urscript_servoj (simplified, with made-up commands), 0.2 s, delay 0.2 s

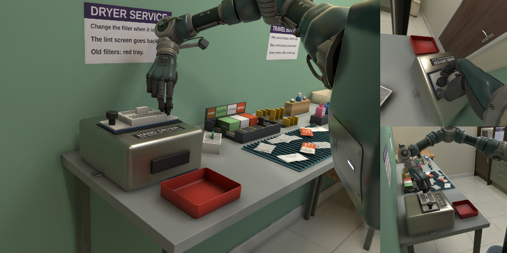R joints -42 118 12 68 -23 87 63, 442 -465 154, -3 0 -100, -9 100 0, 37, tips 15 21 124, 24 73 125, 6 72 125, -10 40 66, -22 39 60. Torso joints 705. Base. Camera 221 382 372, 17 -94 -30, -98 -20 8
servoj([-0.7288, 2.0531, 0.2034, 1.1795, -0.4013, 1.5130, 1.0973])
rq_move(157)
set_thumb([0.015, 0.021, 0.124])
set_index([0.024, 0.073, 0.125])
set_middle([0.006, 0.072, 0.125])
set_ring([-0.010, 0.040, 0.066])
set_little([-0.022, 0.039, 0.060])
set_torso([0.705])
set_base([0.000, 0.000, 0.0000])

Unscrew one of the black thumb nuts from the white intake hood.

servoj([-0.1874, 1.9106, -0.1901, 1.4812, -0.5157, 1.0451, 1.7550])
rq_move(156)
set_middle([0.006, 0.073, 0.125])
set_little([-0.021, 0.039, 0.059])
